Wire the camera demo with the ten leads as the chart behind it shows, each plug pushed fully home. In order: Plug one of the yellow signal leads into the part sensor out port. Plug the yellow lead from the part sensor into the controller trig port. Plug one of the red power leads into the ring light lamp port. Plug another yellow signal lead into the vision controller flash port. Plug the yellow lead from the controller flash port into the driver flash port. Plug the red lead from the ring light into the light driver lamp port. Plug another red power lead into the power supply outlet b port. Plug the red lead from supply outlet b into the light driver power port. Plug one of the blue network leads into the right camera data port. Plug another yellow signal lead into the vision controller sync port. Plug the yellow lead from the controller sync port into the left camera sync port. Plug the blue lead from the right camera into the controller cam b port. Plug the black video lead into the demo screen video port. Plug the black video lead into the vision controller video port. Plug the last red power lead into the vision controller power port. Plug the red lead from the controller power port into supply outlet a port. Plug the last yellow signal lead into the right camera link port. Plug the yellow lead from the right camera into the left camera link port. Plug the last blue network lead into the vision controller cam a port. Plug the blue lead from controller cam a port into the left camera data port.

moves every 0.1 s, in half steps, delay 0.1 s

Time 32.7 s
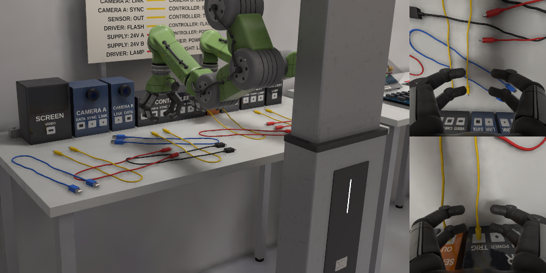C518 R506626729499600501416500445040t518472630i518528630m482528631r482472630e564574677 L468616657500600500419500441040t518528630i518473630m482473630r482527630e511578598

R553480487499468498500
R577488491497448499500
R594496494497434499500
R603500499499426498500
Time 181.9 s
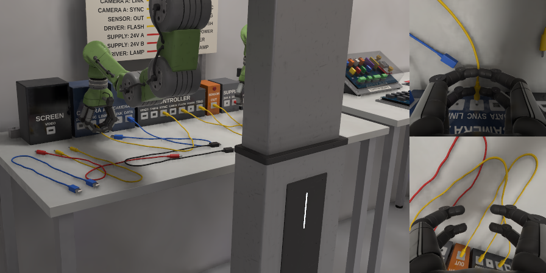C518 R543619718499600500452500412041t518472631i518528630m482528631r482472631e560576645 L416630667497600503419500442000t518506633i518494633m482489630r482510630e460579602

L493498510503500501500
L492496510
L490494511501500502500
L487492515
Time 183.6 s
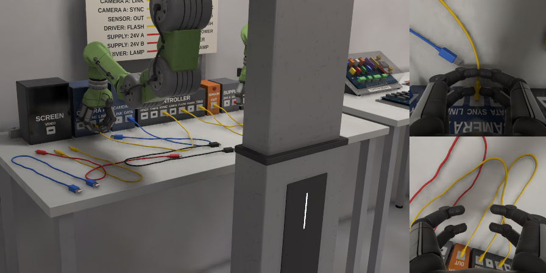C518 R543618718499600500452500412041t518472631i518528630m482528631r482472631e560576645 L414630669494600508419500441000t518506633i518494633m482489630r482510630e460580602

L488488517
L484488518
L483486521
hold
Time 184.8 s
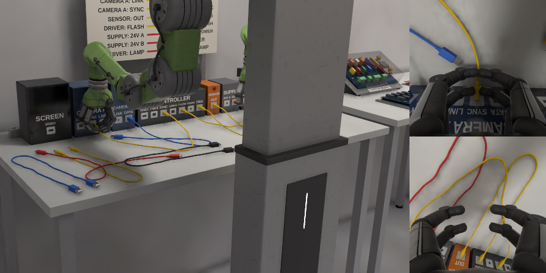C518 R543619718499600500452500412041t518472631i518528630m482528631r482472631e560576645 L414630669494600508419500441000t518506633i518494633m482489630r482510630e461580602

L503494497
L507494490
L510494484493500494500
L512496483493500494500
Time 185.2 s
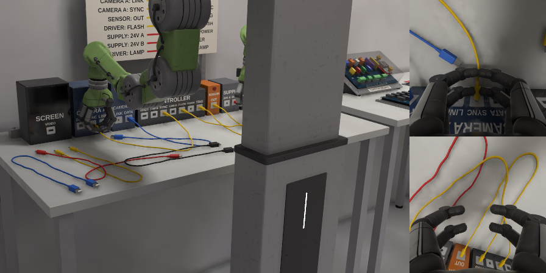C518 R542619718499600500452500412041t518472631i518528630m482528631r482472631e560576645 L415630669495600506419500442000t518506633i518494633m482489630r482510630e461580601

L510496484494500496500
hold
hold
hold
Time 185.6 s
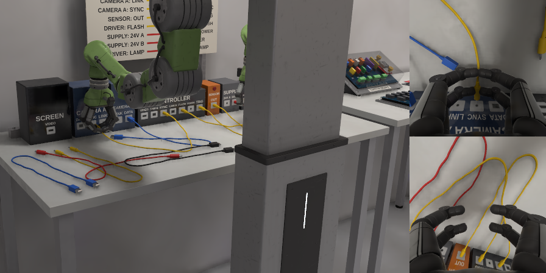C518 R543619718499600500452500412041t518472631i518528630m482528631r482472631e560576645 L417630666497600503419500441000t518506633i518494633m482489630r482510630e461579601

hold
hold
hold
L501500497
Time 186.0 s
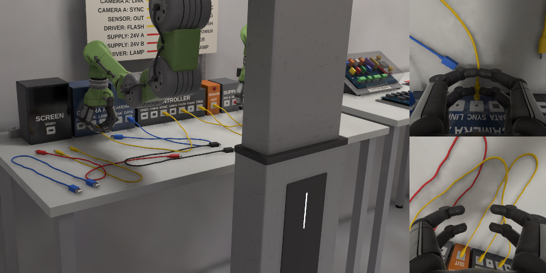C518 R543619718499600500452500412041t518472631i518528630m482528631r482472631e560576645 L416630666498600503419500441000t518506633i518494633m482489630r482510630e461579601

L498500501
L497502503
L497502503
L497500503
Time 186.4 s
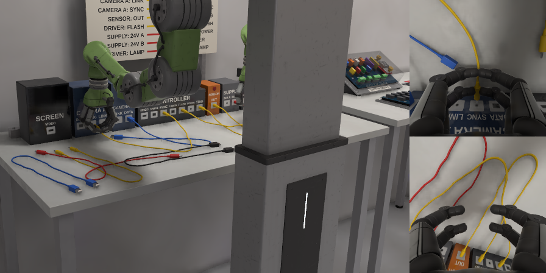C518 R543619718499600500452500412041t518472631i518528630m482528631r482472631e560576645 L416631667498600503419500441000t518506633i518494633m482489630r482510630e461579602

L496496506
L494494507
L493494508503500501500
L492490510
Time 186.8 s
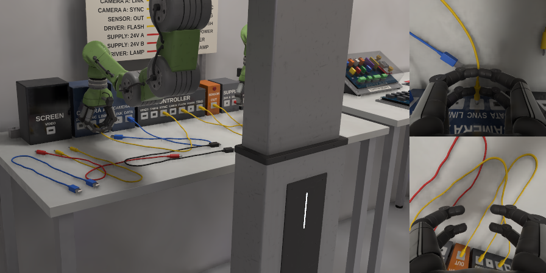C518 R543619718499600500452500412041t518472631i518528630m482528631r482472631e560576645 L415630668497600504419500441000t518506633i518494633m482489630r482510630e460579603

L490488511500502500500
L489488514500502500500
L487486515
L486484517
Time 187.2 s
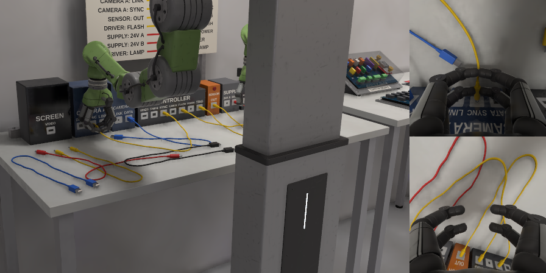C518 R543618717499600500452500412041t518472631i518528630m482528631r482472631e560576645 L414630669495600506419500442000t518506633i518494633m482489630r482510630e460579602

L486482517r500466469
L484482518
L484482518
L487484515494500496500
L492486510
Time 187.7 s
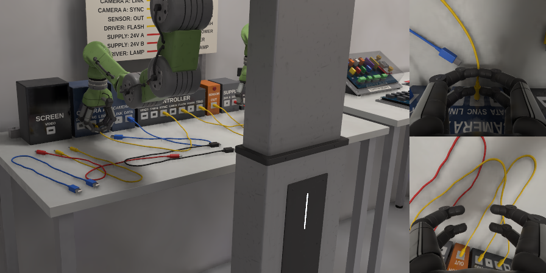C518 R543618717499600500452500412041t518472631i518528630m482528631r482472631e560576645 L414630669495600507419500442000t518506633i518494633m482489630r482510630e460580602

L494486507
L495488504
hold
hold
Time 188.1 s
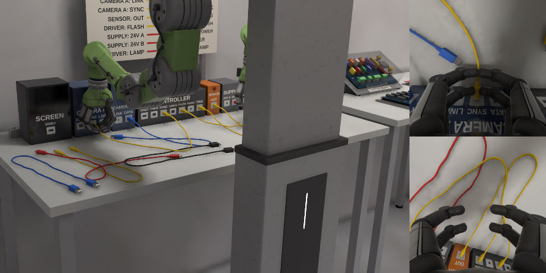C518 R543619718499600500452500412041t518472631i518528630m482528631r482472631e560576645 L414630669495600507419500441000t518506633i518494633m482489630r482510630e461580602

L495490504497500497500
L495490504499500498500
L497492503500502500500
L498494501504502505500
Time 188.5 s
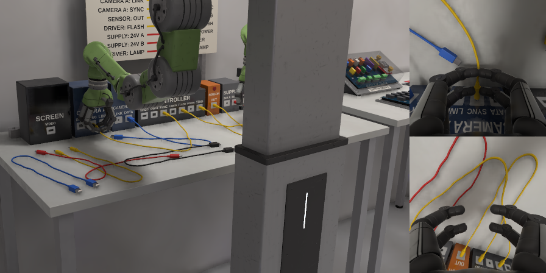C518 R543619718499600500452500412041t518472631i518528630m482528631r482472631e560576645 L414630669494599508419500441000t518506633i518494633m482489630r482510631e461580601

L500494500507500506500
L500496500509500505500
L501496497510500507500m500534469
L501496497510500507500t501474474
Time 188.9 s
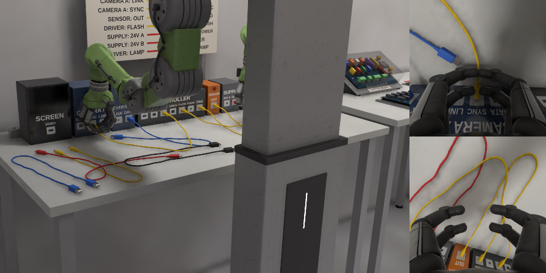C518 R543619718499600500452500412041t518472631i518528630m482528631r482472631e560576645 L414631669491599513419500442000t518506633i518495633m482489631r482510631e463583599

L500496500507500506500m500534468r500466468
L497494503506500504500
L494494507
L492492510t500474474
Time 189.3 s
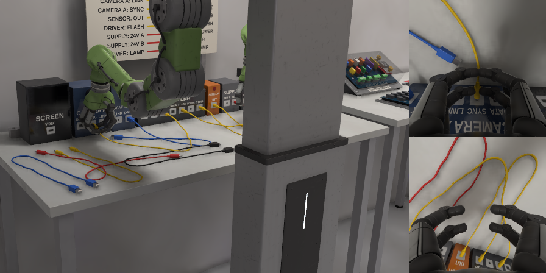C518 R543619718499600500452500412041t518472631i518528630m482528631r482472631e560576645 L414631670488598517419500441000t519506633i518495632m482489631r482510631e464584597

L489490514
L488490517
L486488517i500536461
hold
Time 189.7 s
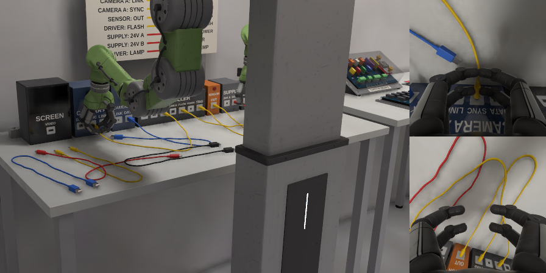C518 R543618717499600500452500412041t518472631i518528630m482528631r482472631e560576645 L414631670489598517419501441000t519506633i518495632m482489631r482510631e463584597

L488490512
L491492509
L494494505
L495494504
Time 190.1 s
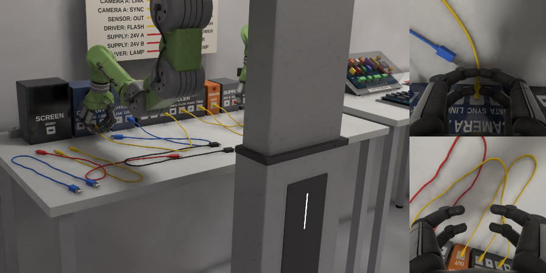C518 R543618717499600500452500412041t518472631i518528630m482528631r482472631e560576645 L414631670488598517419500441000t519506633i518495632m482489631r482510631e464584597

L497494503
hold
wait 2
L498494501
L501494497
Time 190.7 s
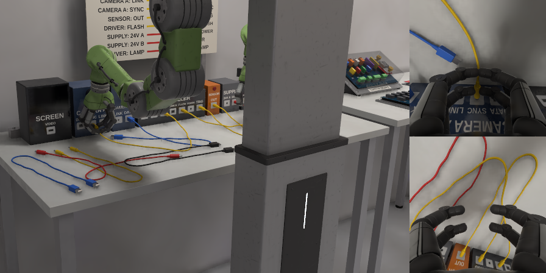C518 R543619718499600500452500412041t518472631i518528630m482528631r482472631e560576645 L414631670488598517419500441000t519506633i518495632m482489631r482510631e464585597

L507494490r500466467
L511494482
L514498474497498499500
L513496470495496498500
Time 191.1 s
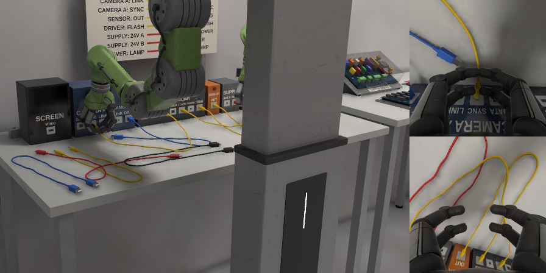C518 R542619718499600500452500412041t518472631i518528630m482528631r482472631e560576645 L415631669488598517419500441000t519506633i518495632m482489631r482510631e465585595

L507502468490492492500
L502508466485488487500
L499508465483486486500
L500508467485486487500
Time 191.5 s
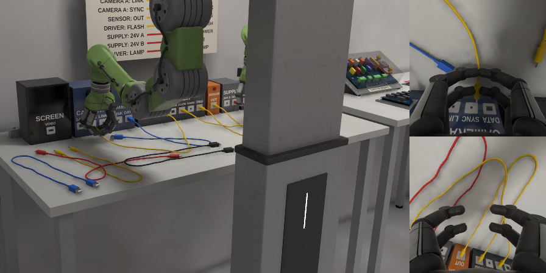C518 R543619717499600500452500412041t518472631i518528630m482528631r482472631e560576645 L417631662492599510423500437000t519506633i518495633m482489631r482510631e465584594

L503512472489490490500
L507516477492494493500
L508518483t500474474
L507520490
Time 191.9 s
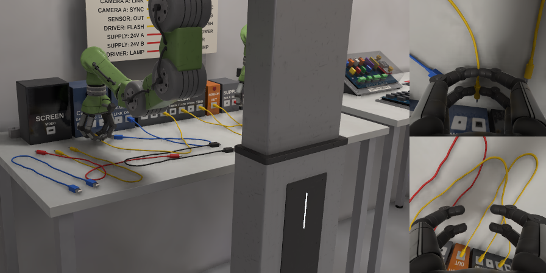C518 R543619718499600500452500412041t518472631i518528630m482528631r482472631e560576645 L417634656500600501428500431000t519506633i518495633m482489631r482510631e463583594

L503516497
L501510497i500537461
hold
Lt500474474
hold
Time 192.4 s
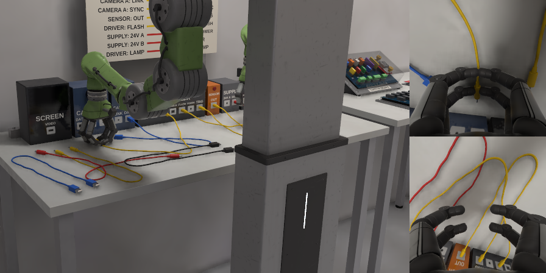C518 R543619718499600500452500412041t518472631i518528630m482528631r482472631e560576645 L418637654500600500428500431000t518506633i518495633m482489631r482510631e464585593

hold
Lt500476477i500534465m500532471r500468471
Lt500489488i500519482m500519485r500481485
Lt500506496i500497495m500500497r500500497
Lt500512499i500488498m500493500r500508500
Lt500512500i500486499m500492500r500509500
Lt500508501m500492501r500509501
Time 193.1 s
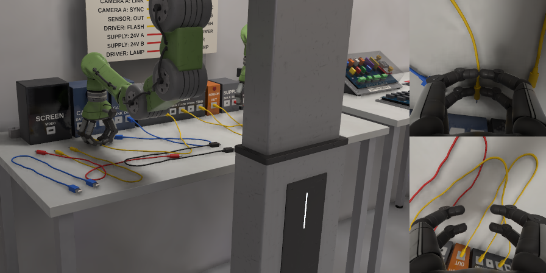C518 R543619718499600500452500412041t518472631i518528630m482528631r482472631e560576645 L418638654500600500428500431004t518512630i518492629m482487630r482512630e464585593

Lt500502500i500496501m500497500r500503500
Lt500499500
Lm500501500
Lr500499500
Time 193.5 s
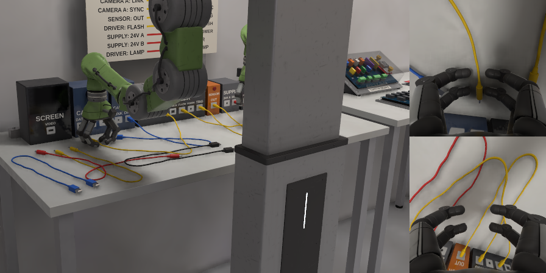C518 R543619718499600500452500412041t518472631i518528630m482528631r482472631e560576645 L418638654500600500428500431021t518519631i518481631m482481630r482519631e464585593

hold
hold
L505498496
L507498492
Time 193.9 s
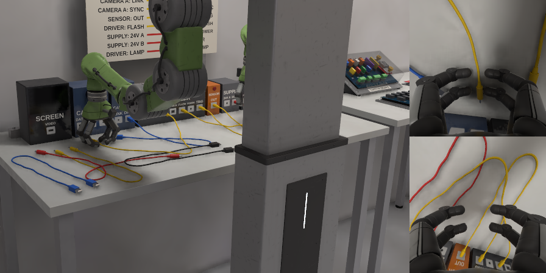C518 R543619718499600500452500412041t518472631i518528630m482528631r482472631e560576645 L418638654500600500428500431020t518518631i518482631m482482630r482518631e464585593

L510498489
L513500485
L511500486
L510500489
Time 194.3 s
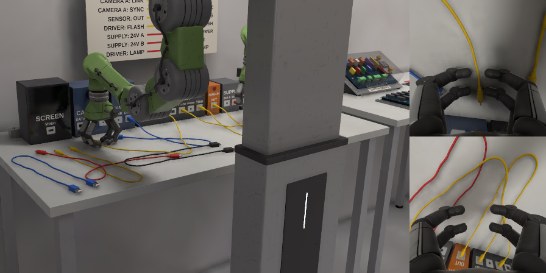C518 R543619718499600500452500412041t518472631i518528630m482528631r482472631e560576645 L420638652500600500428500431020t518518631i518482631m482482630r482518631e466586591

L506498493
hold
hold
hold
L499500498500494500500
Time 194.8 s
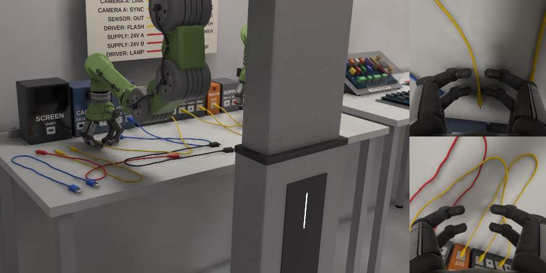C518 R543619718499600500452500412041t518472631i518528630m482528631r482472631e560576645 L421638651500600500428500431020t518518631i518482631m482482630r482518631e467586590

L497500499500488500500
L496500500500488500500
L496502502500488500500
hold
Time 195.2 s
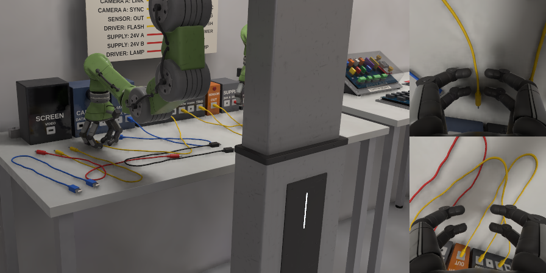C518 R543619718499600500452500412041t518472631i518528630m482528631r482472631e560576645 L420638651500600500433500426020t518518631i518482631m482482630r482518631e466586590

L499500498
hold
hold
Lt500498500i500503500m500503500r500497500
Lt500496500i500505500m500505500r500495500
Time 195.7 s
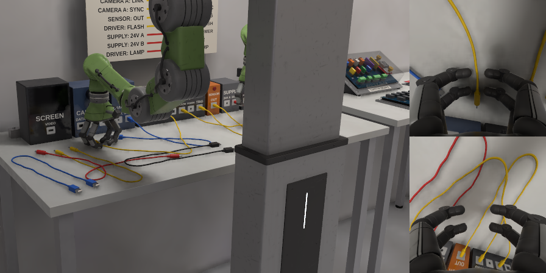C518 R543619718499600500452500412041t518472631i518528630m482528631r482472631e560576645 L420638652500600500435500424020t518518631i518482631m482482630r482518630e466586591

Lt500496500i500505500
Lt500496500i500505500m500505500r500495500
Lt500497500i500505500m500505500r500495500
Lt500497500i500505500m500505500r500495500
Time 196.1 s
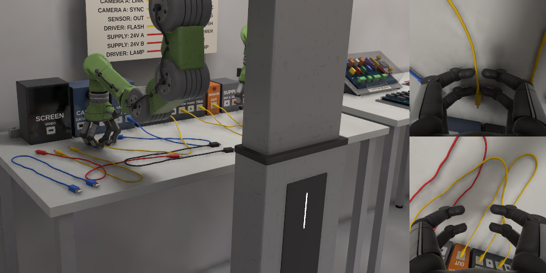C518 R543619718499600500452500412041t518472631i518528630m482528631r482472631e560576645 L420638652500600500435500424009t518513630i518488630m482487630r482512630e466586591

Lt500497500i500505500m500505500r500495500
Lt500496500i500505500m500500501r500501500
Lt500496500i500505500m500499500r500501500
Lt500496500i500505500
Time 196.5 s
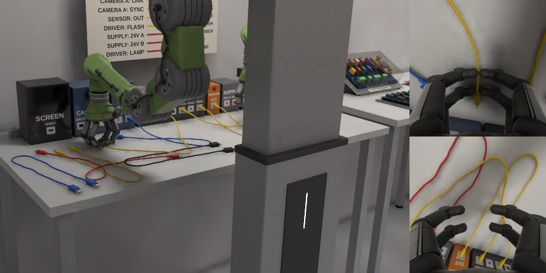C518 R543619718499600500452500412041t518472631i518528630m482528631r482472631e560576645 L420638652500600500435500424000t518509631i518493631m482490631r482510631e466586591

Lt500495500i500505500
Lt500500499i500502499m500501499r500499499
Lt500496496i500508495m500508496r500493496
Lt500492494i500513491m500513493r500487493
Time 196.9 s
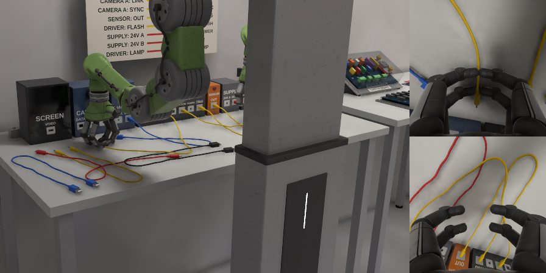C518 R543619718499600500452500412041t518472631i518528630m482528631r482472631e560576645 L420638652500600500435500424000t518508631i518494632m482490630r482510630e466586591

Lt500489493i500517489m500516491r500485491
hold
hold
hold
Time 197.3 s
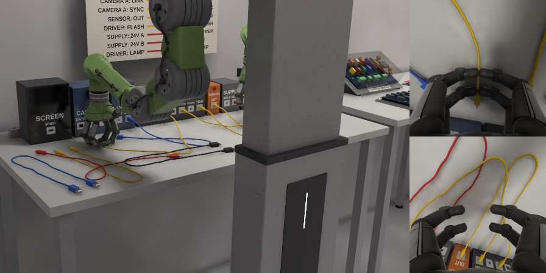C518 R543619718499600500452500412041t518472631i518528630m482528631r482472631e560576645 L420638652500600500435500424000t518508631i518494631m482492629r482509629e466586591

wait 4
L501500497
L501494497
L501486497
L499470498t500492495i500512492m500510495r500490495
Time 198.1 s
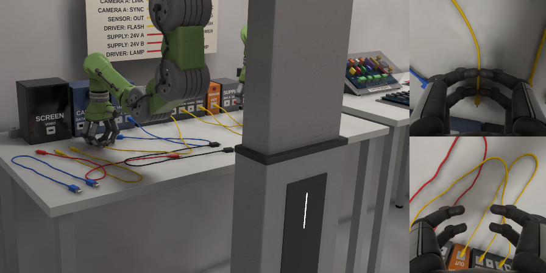C518 R543619718499600500452500412041t518472631i518528630m482528631r482472631e560576645 L420637652500600500435500424000t518508631i518495631m482493630r482509629e466586591

L500456500t500494496i500509494m500506497r500494497
L500456500i500509495
L501466497
L501482497
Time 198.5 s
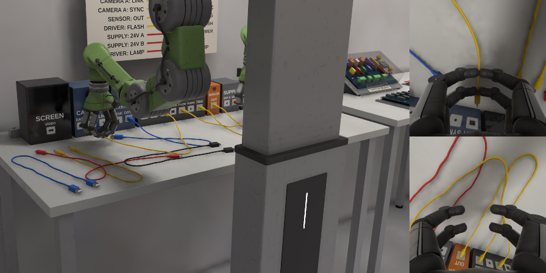C518 R543619718499600500452500412041t518472631i518528630m482528631r482472631e560576645 L420629652500600500435500424000t518508631i518495632m482492630r482509630e466583591

hold
hold
L503494507500508500500
L507492515500518500500
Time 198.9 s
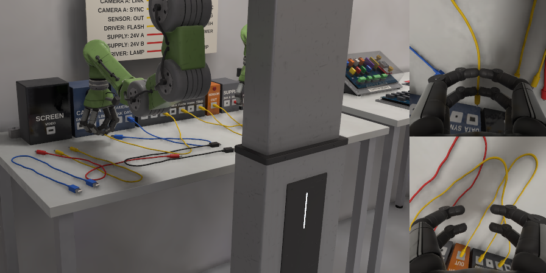C518 R543619718499600500452500412041t518472631i518528630m482528631r482472631e560576645 L420628652500600500434500425000t518508631i518495632m482492630r482509630e465582591

L509492524500526500500
L508496532501530502500
L502502532503522503500
L495510527505512502500
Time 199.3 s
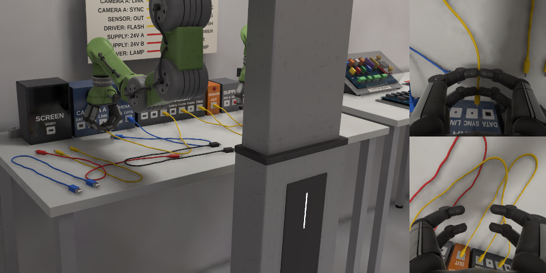C518 R543619718499600500452500412041t518472631i518528630m482528631r482472631e560576645 L422627658499600500421500439000t518508631i518495632m482492630r482509630e465580595

L489510520t500493495i500510493m500508495r500492495
L489508514503502503500t500492495i500512492m500509495r500490495
L491506509t500491494m500510494r500489494
hold
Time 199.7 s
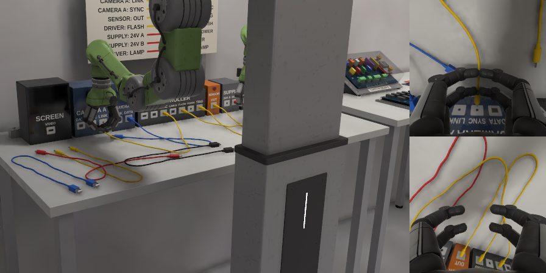C518 R543619718499600500452500412041t518472631i518528630m482528631r482472631e560576645 L419629663498600502419500442000t518508631i518495632m482492630r482509630e463581598

L498498501
hold
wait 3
L498498501500498500500
L497498503
